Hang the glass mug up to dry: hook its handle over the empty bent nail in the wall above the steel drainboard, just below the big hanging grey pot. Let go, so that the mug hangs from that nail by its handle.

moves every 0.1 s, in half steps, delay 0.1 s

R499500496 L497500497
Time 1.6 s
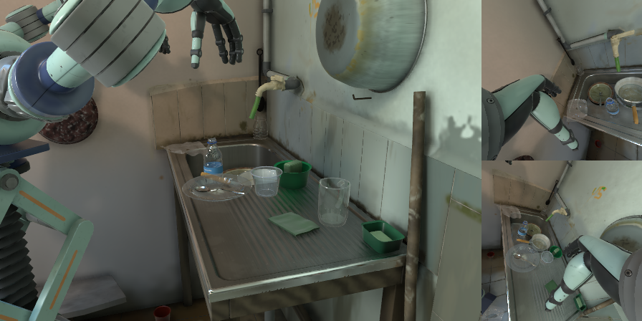C519 R485516452499600500549500587096t515488623i521606624m504606625r487607622e465501352 L432516563500600501450501413096t515512623i521394624m504394625r487393622e339493549

R504502495503504499500t500503501i500497501m500496500r500496500
R510508495505512497500t500505501i500495501m500495500r500495500
R521514494510522497500t500501500i500499500m500499500
R532520494514532496500t500511503i500494502m500496501
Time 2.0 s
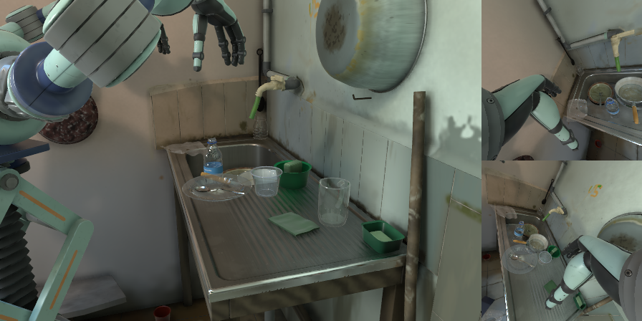C519 R487518452500600502554498584095t515492624i521602625m504603625r488602622e464501351 L432516563500600500450500413096t515512623i521394624m504394625r487393622e339493549

R542526495518542496500t500501500i500499500m500499500
R550532496523548495500m500498500
R554536497525552494500 L499498497
R554536497526556492500
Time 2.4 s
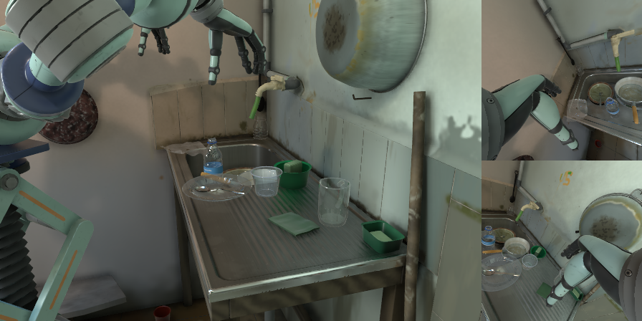C519 R495523452504599514575487565090t515494625i521598627m504601626r487602622e457499347 L432516563500600500450500413096t515512623i521394624m504394625r487393622e339493549

R554536497525556494500
R554536497525556494500
R554538497525556494500
R554538497525556494500
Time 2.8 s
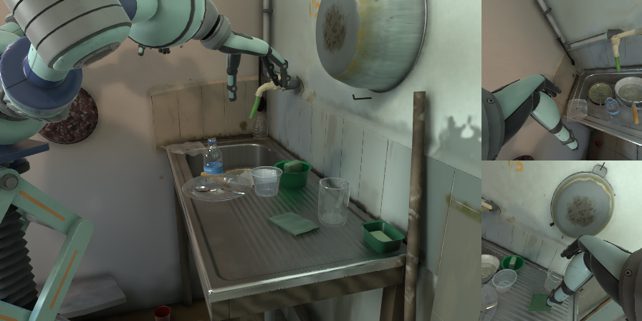C519 R509532453519594529594474522090t515493624i521596627m504601626r487602622e457497348 L432516563500600500450500413096t515512623i521394624m504394625r487393622e339493549

R555536500526556492500
R554536502526556492500
R554538502525558494500
R555538500525558494500
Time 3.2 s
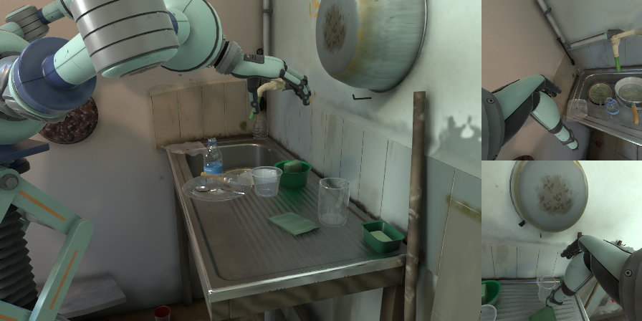C519 R521540454536587535593470478091t515493624i521596627m504601626r487602622e468500356 L432516563500600500450500413096t515512623i521394624m504394625r487393622e339493549

R552538501525556494500
R552538501525556494500
R552538501525556494500
R552538503525556494500
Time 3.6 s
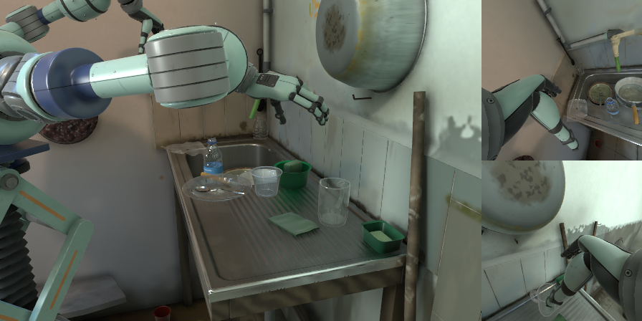C519 R532547455551580532577474441091t515493624i521596627m504601626r487602622e483512369 L432516563500600500450500413096t515512623i521394624m504394625r487393622e339493549

R544532502521546494500
R530522500514532496500
R520512496510522497500
R518510498508520496500
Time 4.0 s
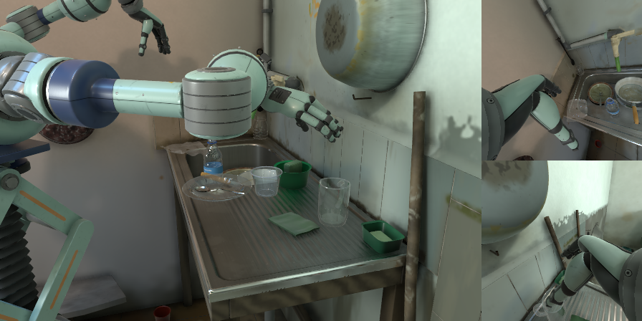C519 R542553455563574524552483416091t515493624i521596627m504601626r487602622e490525381 L432516563500600500450500413096t515512623i521394624m504394625r487393622e339493549

R517512499510520497500e517540550
R519514500509520499500e517522550
R522516499510522497500e517504548
R523520501511522498500e517500550
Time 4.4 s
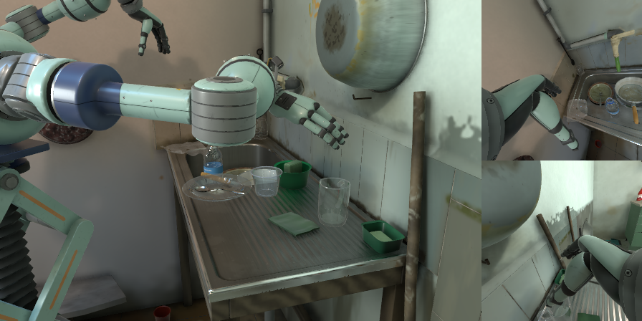C519 R547556456568571519538488408091t515493624i521596627m504601626r487602622e492529387 L432516563500600500450500414096t515512623i521394624m504394625r487393622e339493549

R523520499512524496500e516502552
R523520499511524498500e515506556
R522526499510522497500
R515538499509518499500
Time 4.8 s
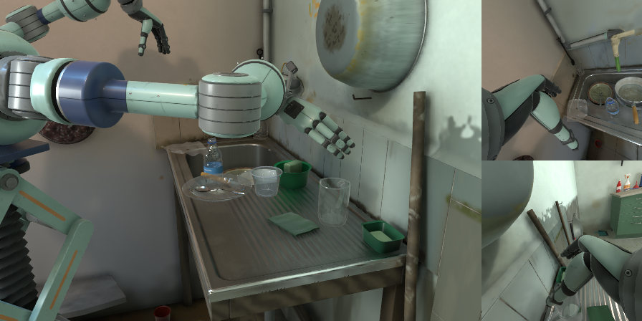C519 R553561456572568511519496402091t515493624i521596627m504601626r487602622e494528393 L432516563500600500450500413096t515512623i521394624m504394625r487393622e339493549

R513544500507514498500
R511542499505512497500e504546544
R505542497e501550534
R500540494502502501500e499546527
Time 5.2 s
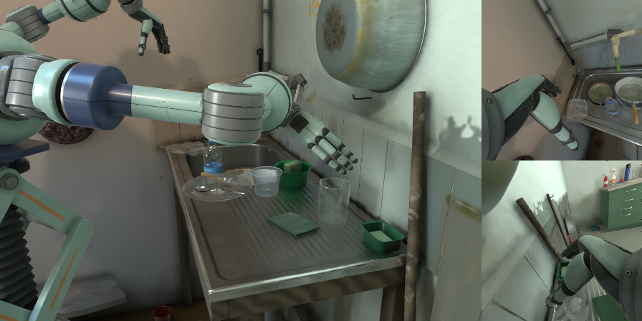C519 R556570456574567507509500400091t515493624i521596627m504601626r487602622e495533398 L432516563500600500450500413096t515512623i521394624m504394625r487393622e339493549

R499520497502500501500
hold
hold
hold
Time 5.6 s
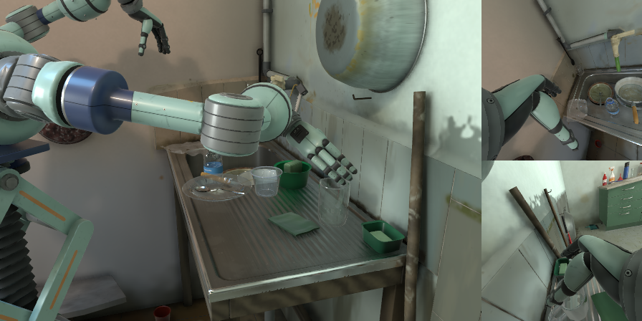C519 R556574456574567507509500400091t515493624i521596627m504601626r487602622e495537399 L432516563500600500450500413096t515512623i521394624m504394625r487393622e339493549

hold
hold
R497496495
hold
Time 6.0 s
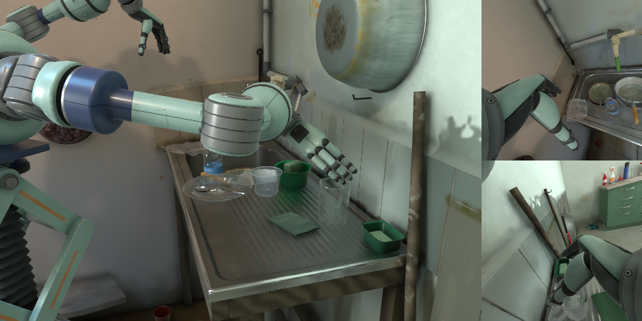C519 R556574456574567507509500400091t515493624i521596627m504601626r487602622e495537399 L432516563500600500450500413096t515512623i521394624m504394625r487393622e339493549

hold
hold
R494508506
R489520515e501534540
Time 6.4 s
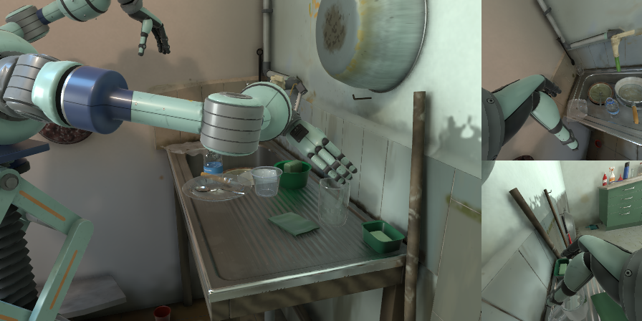C519 R556574456574567507509500400091t515493624i521596627m504601626r487602622e495537398 L432516563500600500450500413096t515512623i521394624m504394625r487393622e339493549

R489544515e496558543
R493568508t500503500i500506498m500499499r500498500e489574539
R496580499498502499500t500505500i500503498m500496499r500495500e484576535
R497578495t500506500m500495500e483570532
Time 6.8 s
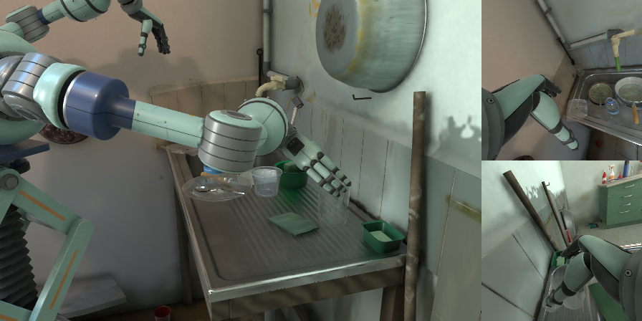C519 R554585459574567507509500400089t515494624i521597627m504600625r488601622e494545402 L432516563500600500450500413096t515512623i521394624m504394625r487393622e339493549

R497562495t500506500m500494500r500495500e484558528
R497540497t500506500i500505498m500494500r500495500e487544525
R499518497t500506500i500508498m500495500r500495500
Rt500506500m500495500r500495500
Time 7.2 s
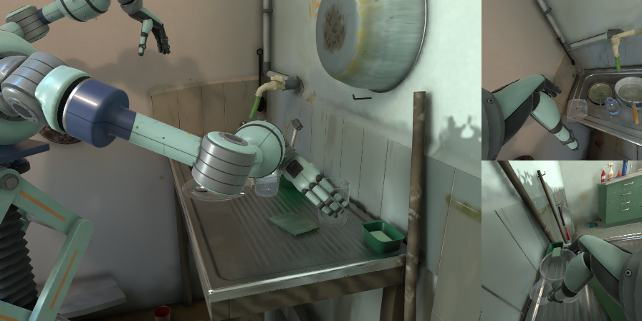C519 R554597459574567506508500400078t515502624i521596627m504593625r488594622e491555403 L432516563500600500450500413096t515512623i521394624m504394625r487393622e339493549

Rt500506500m500495500r500495500
R497498497t500506500m500495500r500495500
Rt500499500m500495500r500495500
Rt500498500m500495500r500495500
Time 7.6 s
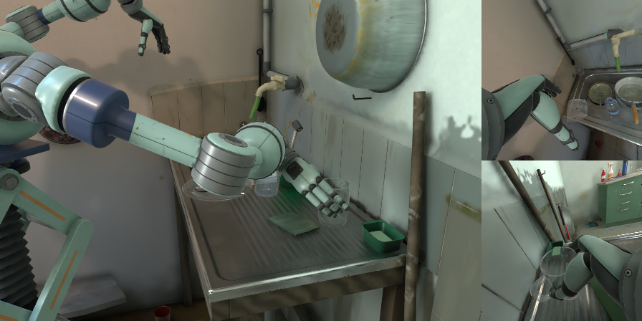C519 R554597459574567506508500400072t515508624i521603625m504588625r488588622e491556403 L432516563500600500450500413096t515512623i521394624m504394625r487393622e339493549

Rt500507500i500497501m500499500r500503500
Rt501522499i500490503m500496500
Rt502534495i500482504m500493499
R499494497t502534493i500482503m500488498
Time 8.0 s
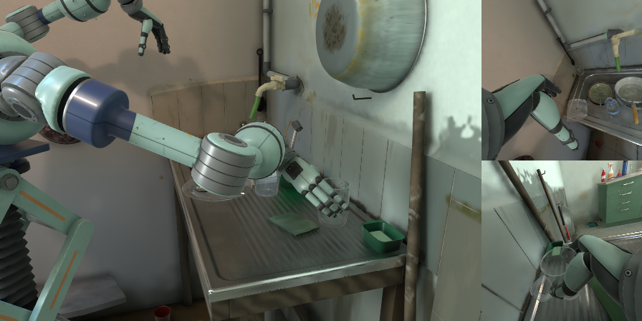C519 R554597459574567506508500400067t516511625i521599626m504587625r488589622e491556403 L432516563500600500450500413096t515512623i521394624m504394625r487393622e339493549

R499488497t502533493m500485498
R499478496r500499500
R497468495t504534492i500491501
R497466497
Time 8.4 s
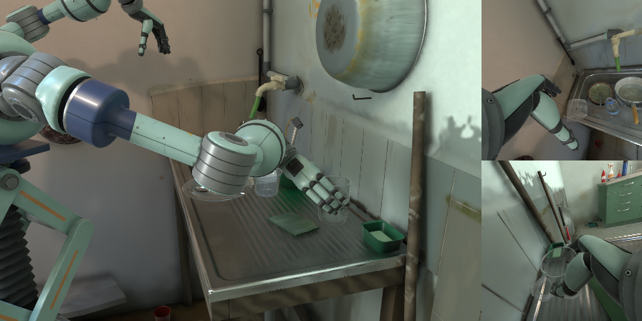C519 R554595459574567506508500400063t514512625i521592628m504587625r488590622e491555403 L432516563500600500450500414096t515512623i521394624m504394625r487393622e339493549

R497476497
hold
hold
hold
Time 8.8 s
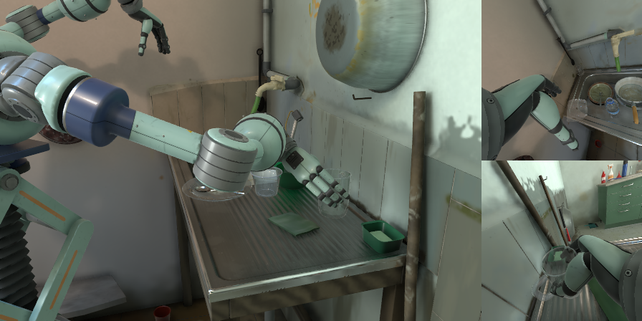C519 R554591459574567506508500400062t515513624i521593627m504587625r488589622e491553403 L432516563500600500450500413096t515512623i521394624m504394625r487393622e339493549

R497484497
R497468497
R497446497504498499500e508482513
R494430498510496501500e515454505
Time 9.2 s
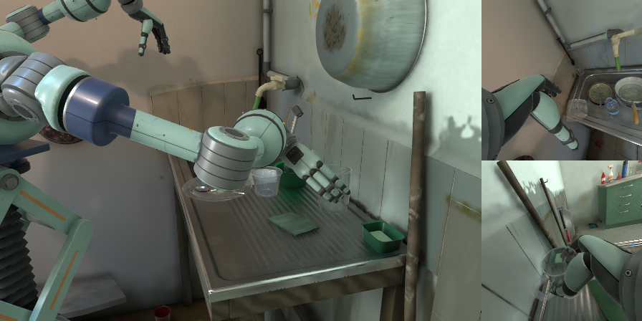C519 R554587459574567506508500400062t515513624i521593627m504587625r488589622e492553402 L432516563500600500450500413096t515512623i521394624m504394625r487393622e339493549

R488422498523492501500
R483426501534488501500e500480475
R481446500538486500500e490516473
R483466501537488502500e484538478
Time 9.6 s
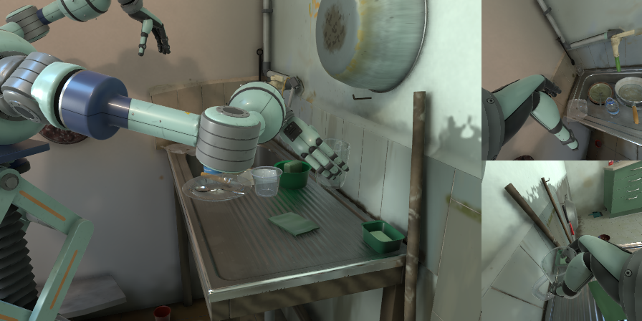C519 R552572461573565523515518403062t515513624i521593627m504587625r488589622e493542395 L432516563500600500450500413096t515512623i521394624m504394625r487393622e339493549

R484476497535488501500e481548481
R484476497538488500500e479552482
R482476496540486501500e474562483
R481474500542484500500e470574490
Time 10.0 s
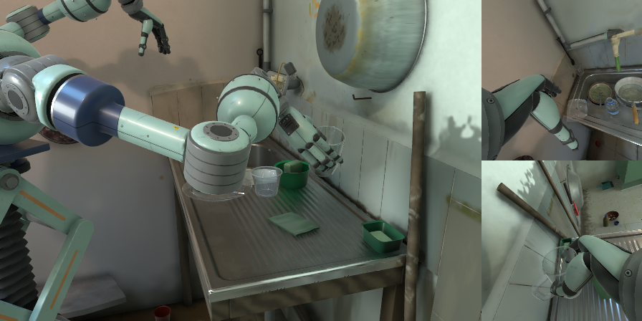C519 R548566463569556547524543413062t515513624i521593627m504587625r488589622e489547386 L432516563500600500450500413096t515512623i521394624m504394625r487393622e339493549

R480472504546484501500e465588505
R481470506546484501500e461596523
R485470508546484501500e457596538
R495472509546484501500e460590556
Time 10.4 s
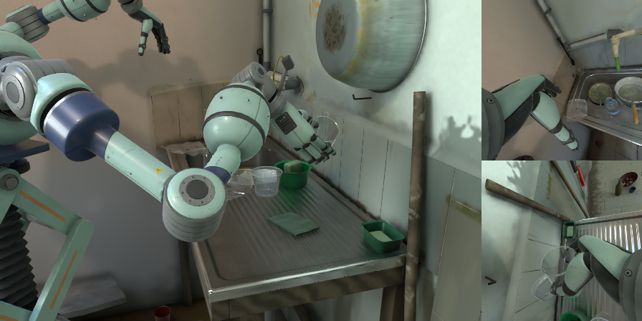C519 R544560465561537570533569435062t515513624i521593627m504587625r488589622e480566384 L432516563500600500450500413096t515512623i521394624m504394625r487393622e339493549

R511472512542486500500t504532493i499492501m501484498e471570566
R536478519532490500500e497530558
R555484519519494500500
R551490513
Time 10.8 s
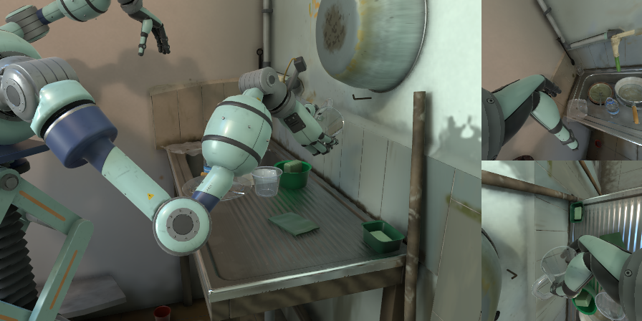C519 R549554470554517583537583459062t515513624i520593627m504588625r488589622e472581394 L432516563500600500450500413096t515512623i521394624m504394625r487393622e339493549

R532494505
R513496498
R501496496
hold
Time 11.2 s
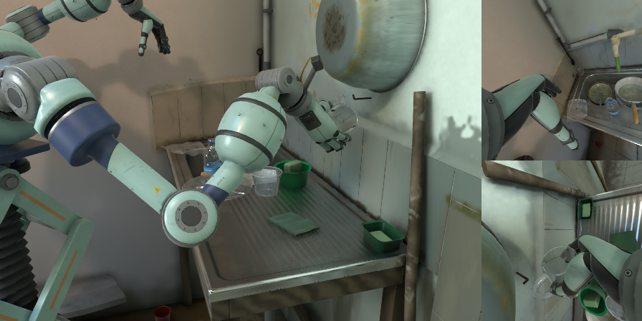C519 R555553471553515583538584460062t516513624i520593627m504588625r488589622e476578396 L432516563500600500450500413096t515512623i521394624m504394625r487393622e339493549

hold
R499498497
R501494496
R504490495501500498500
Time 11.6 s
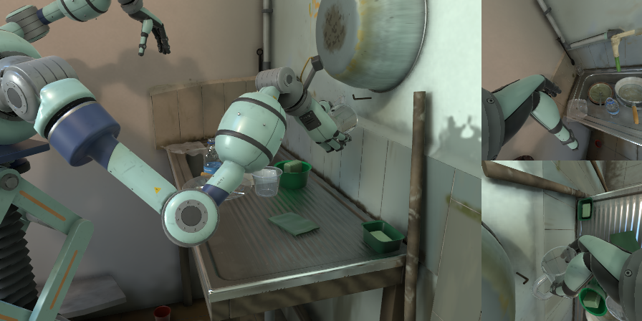C519 R556554471554516583538584460062t516513624i520593627m504588625r488589622e476578396 L432516563500600500450500413096t515512623i521394624m504394625r487393622e339493549

R506490496501498498500
R506490496t502532493i500493501m500484498
R506490496
R506490496501498498500
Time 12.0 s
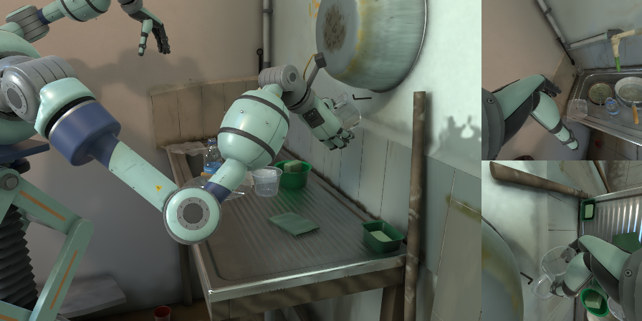C519 R557552471553515583539583460062t515513624i520593627m504588625r488589622e477577396 L432516563500600500450500413096t515512623i521394624m504394625r487393622e339493549

R506490496
R508490496
R508490496501500498500
R508492496
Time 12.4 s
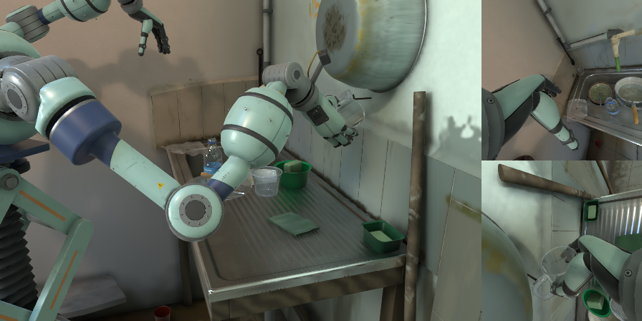C519 R559550471552515584540583461062t515513624i520593627m504588625r488589622e478576397 L432516563500600500450500413096t515512623i521394624m504394625r487393622e339493549

R507494498
R509496499
R509496499
R509496499
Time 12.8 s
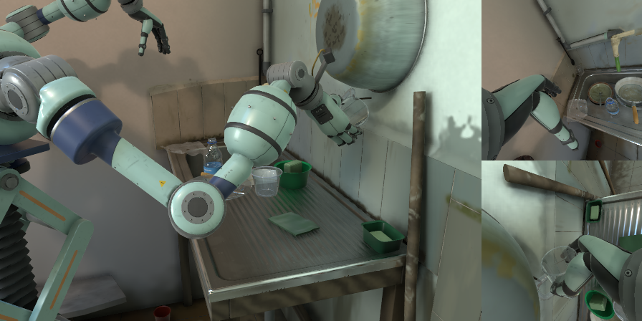C519 R561550471552514584540583461062t515513624i520593627m504588625r488589622e479575397 L432516563500600500450500413096t515512623i521394624m504394625r487393622e339493549

R508496501
R508498501
R507500498
R505502497
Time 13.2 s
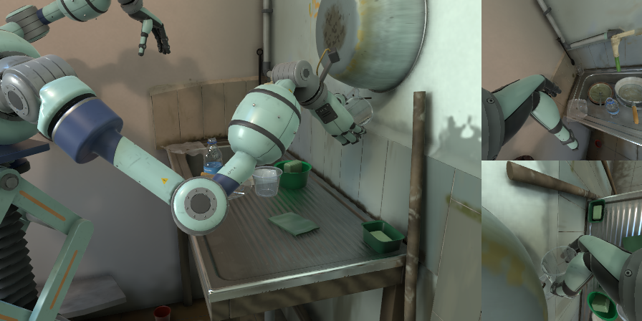C519 R564549472552514584540583461062t515513624i520593627m504588625r488589622e480574398 L432516563500600500450500413096t515512623i521394624m504394625r487393622e339493549

R503504499
R501508498
R499510497
R499510497
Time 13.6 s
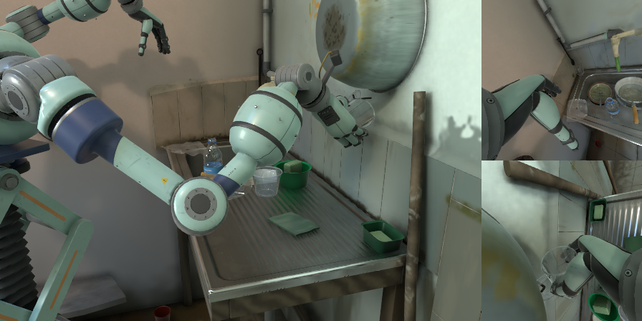C519 R565551472552514584540583461062t515513624i520593627m504588625r488589622e480574398 L432516563500600500450500413096t515512623i521394624m504394625r487393622e339493549

R499508497
R497508497500498500500
R497496497500500500500
L497500497
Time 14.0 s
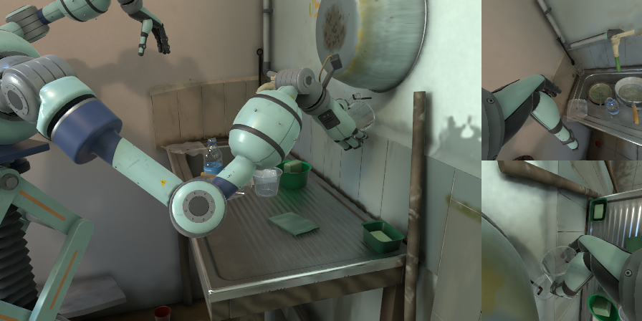C519 R565553472552514584541582461062t515513624i520593627m504587625r488589622e479575398 L432516563500600500450500413096t515512623i521394624m504394625r487393622e339493549

Ri501494501
R497498497
hold
hold
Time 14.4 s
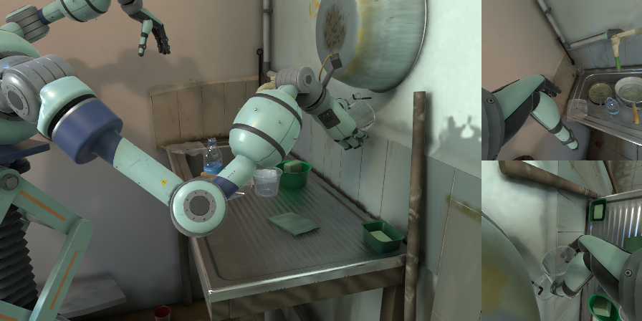C519 R565552472552514584541582461062t515513624i521593627m504588625r488589622e479575399 L432516563500600500450500413096t515512623i521394624m504394625r487393622e339493549

Rt502530494m500485498
R499498497500498500500t501515499i500497501m500492500
Rt500499500i499500500m500499500
R497498497i500500501m500501500r500501500
Ri500499500
